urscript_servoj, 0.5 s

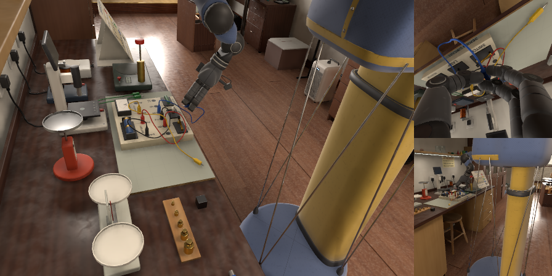R joints 65 41 -106 131 -80 -66 119, 534 -176 891, 50 -3 -86, 40 89 21, 0, tips 0 -10 159, 15 14 161, -15 1 157. Torso joints 891. Base. Camera 733 730 1431, -24 -77 -59, -97 23 9
servoj([1.1278, 0.7176, -1.8508, 2.2924, -1.3989, -1.1567, 2.0683])
rq_move(255)
set_thumb([0.000, -0.010, 0.159])
set_index([0.015, 0.014, 0.161])
set_middle([-0.015, 0.001, 0.157])
set_torso([0.891])
set_base([0.000, 0.000, 0.0000])

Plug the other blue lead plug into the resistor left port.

servoj([1.3941, 0.5622, -2.2161, 2.2744, -1.4785, -1.0192, 2.7145])
set_thumb([0.000, 0.005, 0.149])
set_index([0.015, -0.004, 0.151])
set_middle([-0.015, -0.004, 0.153])
set_base([0.000, 0.000, 0.0002])
